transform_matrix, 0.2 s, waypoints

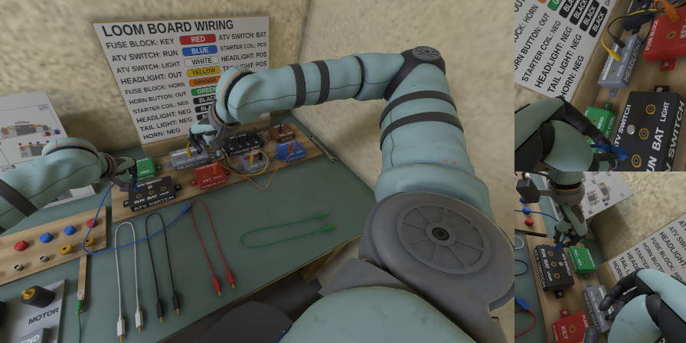R 460 -198 203, 0 0 -100, 94 35 0, 13, tips 15 22 90, 14 57 91, 6 37 62. L 582 -22 93, 7 8 -99, -77 64 0, 0, tips 12 -30 104, 13 -48 105, 6 -37 54. Base. Head -38 43. Camera 105 -53 546, 51 -45 -73, -61 -79 6
right matrix: -0.349 0.937 0.003 0.460 0.937 0.349 0.001 -0.198 0.000 0.003 -1.000 0.203; gripper: 0.013; thumb: 0.015 0.022 0.090; index: 0.014 0.057 0.091; middle: 0.006 0.037 0.062
left matrix: -0.637 -0.767 0.070 0.582 -0.763 0.641 0.080 -0.022 -0.107 -0.002 -0.994 0.093; gripper: 0.000; thumb: 0.012 -0.030 0.104; index: 0.013 -0.048 0.105; middle: 0.006 -0.037 0.054
base: 0.000 0.000 0.000
head: -0.662 0.751

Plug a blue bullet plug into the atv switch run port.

right matrix: -0.349 0.937 0.003 0.460 0.937 0.349 0.001 -0.197 0.000 0.003 -1.000 0.203; thumb: 0.015 0.021 0.090; middle: 0.006 0.037 0.061
left matrix: -0.636 -0.769 0.074 0.582 -0.765 0.640 0.078 -0.022 -0.107 -0.007 -0.994 0.091; thumb: 0.014 -0.043 0.100; index: 0.015 -0.036 0.101; middle: 0.005 -0.037 0.054
head: -0.661 0.751
